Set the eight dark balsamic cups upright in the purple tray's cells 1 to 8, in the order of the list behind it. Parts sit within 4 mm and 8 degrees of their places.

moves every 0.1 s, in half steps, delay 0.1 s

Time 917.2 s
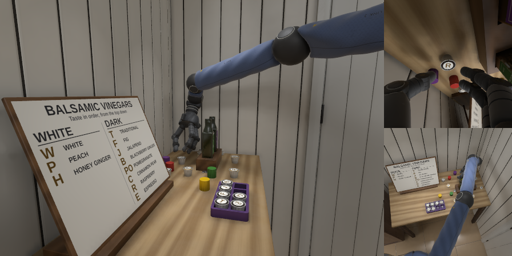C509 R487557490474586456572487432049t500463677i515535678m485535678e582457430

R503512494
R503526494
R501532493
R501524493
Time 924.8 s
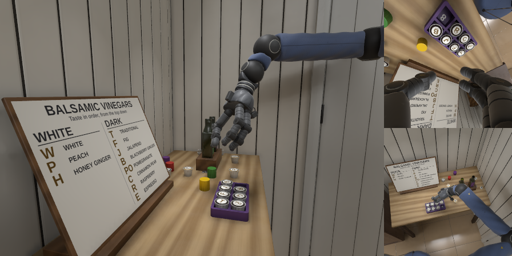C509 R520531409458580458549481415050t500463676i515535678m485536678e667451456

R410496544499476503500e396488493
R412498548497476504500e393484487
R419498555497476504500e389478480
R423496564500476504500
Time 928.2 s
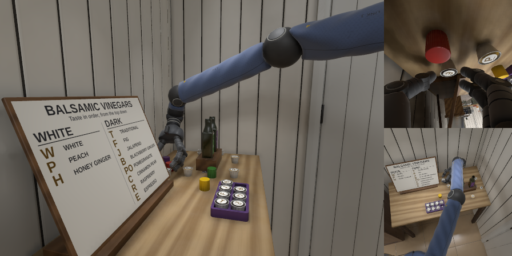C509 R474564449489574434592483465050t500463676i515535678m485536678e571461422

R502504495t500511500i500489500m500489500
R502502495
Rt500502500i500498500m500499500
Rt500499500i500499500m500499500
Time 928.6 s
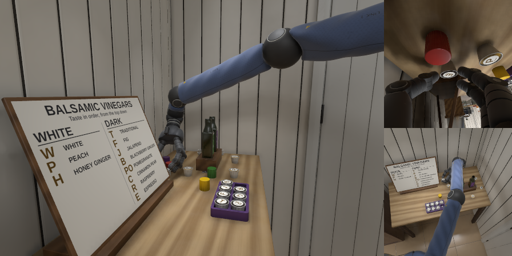C509 R474565449489574434592483465034t500471676i515528678m485528678e571461422

Rt500502499i500498499
Rt500506499i500495499m500495500
Rt500509498i500493498m500494499
Rt500508498i500493498m500494499
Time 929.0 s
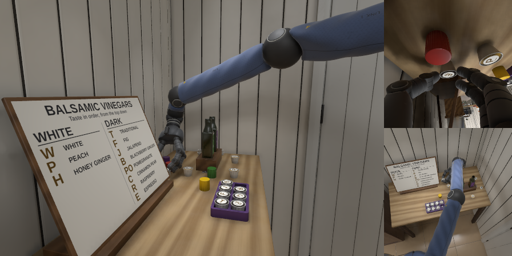C509 R474565449489574434592483465033t500472676i515527678m485527678e571461422

R503494496i500492498
R503474496i500491498
R503448496500504500500
R503422496498512501500
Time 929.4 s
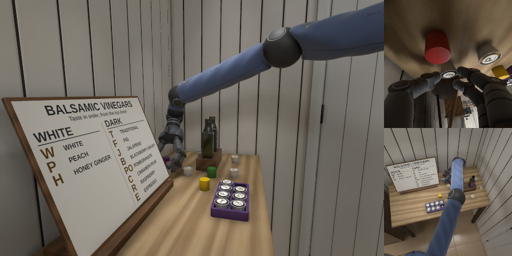C509 R474563449489574434592483465028t500474676i515527678m485522677e572460422

R505402497498518501500
R510396493498522501500e559448541
R515400485497524499500
R529420473497520499500
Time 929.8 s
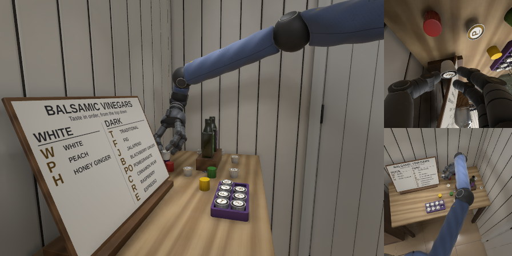C509 R474544449480574436587484454028t500474676i515527678m485521677e584445431

R541438462497518499500
R548456454497518499500
R554474448497516499500
R559490441496516500500
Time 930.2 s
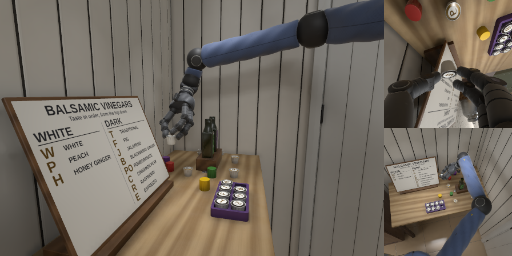C509 R482530442471573439579483442028t500474676i515527678m485521677e610442445

R568496436496518500500e625564546
R578498435496522500500e633570535
R588498439496522500500e634564530
R593498445496522500500e633546519
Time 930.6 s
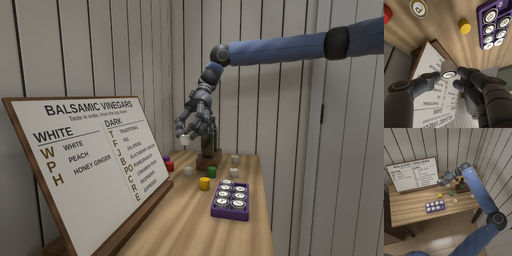C509 R496528430462573443570482431028t500474676i515527678m485521677e638452454

R598502454496522500500
R601504464496522500500
R600516471496522500500
R595530474496522500500
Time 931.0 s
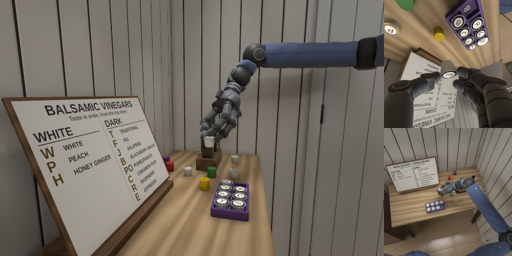C509 R517528420452572450557482420028t500474676i515527678m485521677e668460456

R581552477496522500500
R566572478497522499500e584538484
R544582481497520499500e560536486
R528580485498518501500e543536488
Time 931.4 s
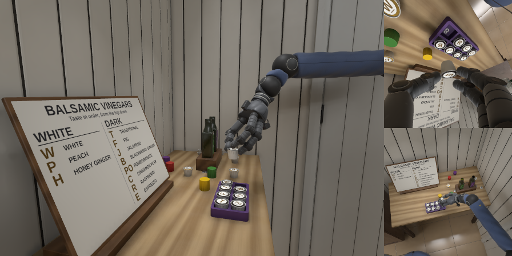C509 R534539416444571457542480411028t500474676i515527678m485521677e691468453

R517564489498514501500e529532491
R511540492498510501500
R506518494
hold
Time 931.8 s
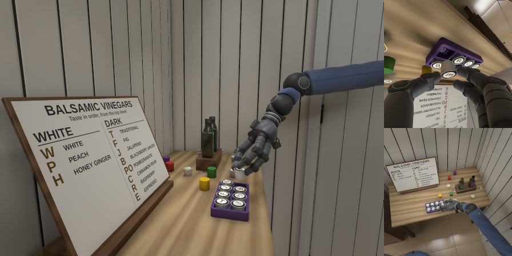C509 R538553414439570463532479408028t500474676i515527678m485521677e698474451

R501498497
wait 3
R499496498
R496494497
hold
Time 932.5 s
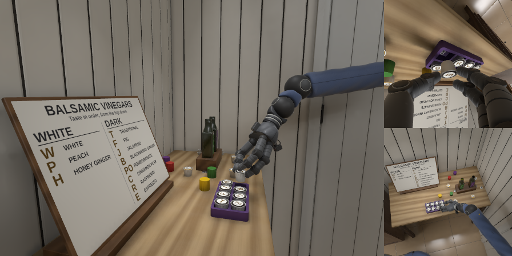C509 R539554414439570463532479408028t500474676i515527678m485521677e699474451

hold
hold
R501516497
R501536497
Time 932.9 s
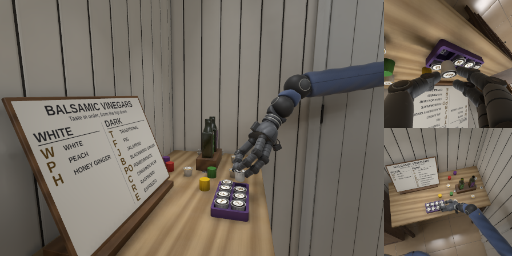C509 R538554414439570463532479408028t500474676i515527678m485521677e698474451

R501540497
R499530498
R500516496
hold
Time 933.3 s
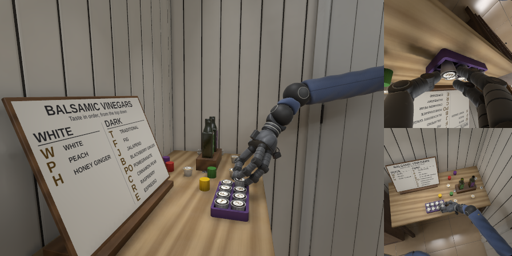C509 R538562414439570463532479408028t500474676i515527678m485521677e697478451

hold
hold
Rt500503500i500495499
R499496498t500499500i500499500
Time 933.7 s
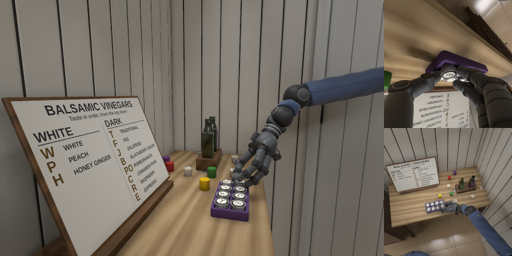C509 R538563414439570463532479408028t500474676i515527678m485521677e697478451

R499494498t500498500i500502500m500502500
R501492497t500497500i500503500m500503500
Rt500497500i500503500m500504500
Rt500498500m500505500
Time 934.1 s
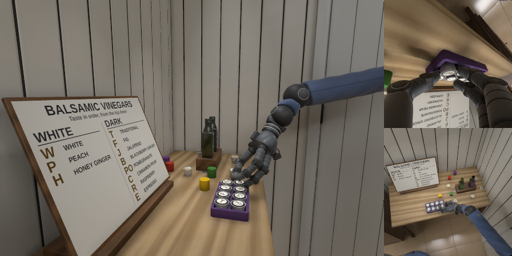C509 R538562414439570463532479408032t500471676i515530679m485523677e697478451

Rt500498500m500505501
Ri500500499m500504501
R499494498t500496500i500503499m500506501
R501476497t500488500i500511499m500514500
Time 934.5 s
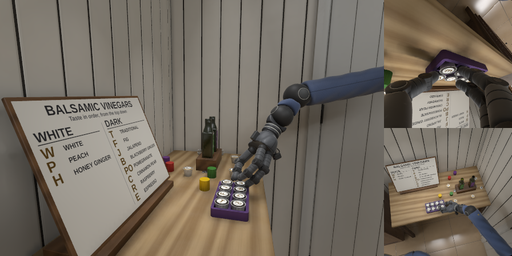C509 R538562414439570463532479408038t500469676i515531678m485528678e698478451

R504454500t500480500i500519500m500521500
R518434508t500476500i500523500m500525500e526466497
R532424517
R546424523i500510500
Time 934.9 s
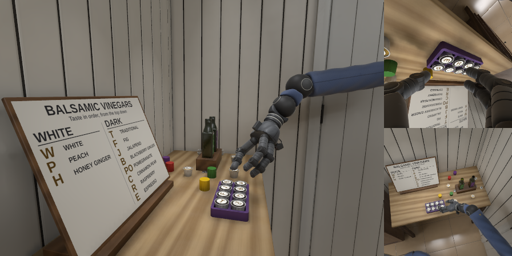C509 R541552416439570463532479407080t500448677i515550678m485550678e700474451

R551432527
R551442527
R544454522
R531468515
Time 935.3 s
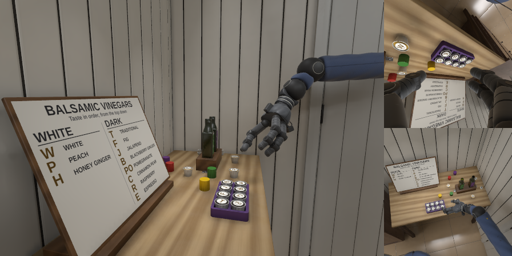C509 R552538421439570463532479407092t500442676i515556678m485557678e712467447

R519478510
hold
R502494499
hold
